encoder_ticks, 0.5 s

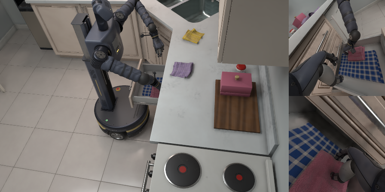R joints 62 0 -136 76 -164 58 -53, 452 17 484, 4 0 -100, 100 7 4, 45, tips 14 17 124, 24 76 126, 6 76 125, -10 40 66, -21 39 60. L joints 59 83 -88 132 69 -31 -4, 366 228 748, 3 -4 -100, -58 82 -5, 41, tips 15 -19 124, 24 -75 126, 6 -75 125, -10 -40 66, -22 -39 60. Torso joints 573. Base. Camera 765 -1379 2196, -22 60 -77, 97 21 -11
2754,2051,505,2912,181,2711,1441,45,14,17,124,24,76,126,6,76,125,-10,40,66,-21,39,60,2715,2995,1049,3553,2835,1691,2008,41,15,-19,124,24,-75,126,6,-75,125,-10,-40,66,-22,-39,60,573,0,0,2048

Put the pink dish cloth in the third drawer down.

2792,2006,420,2923,183,2728,1540,13,16,37,122,23,66,125,6,66,124,-10,40,60,-21,40,55,2714,2995,1048,3552,2833,1692,2008,41,15,-18,124,24,-75,125,6,-75,125,-10,-40,66,-21,-39,60,574,0,0,2048
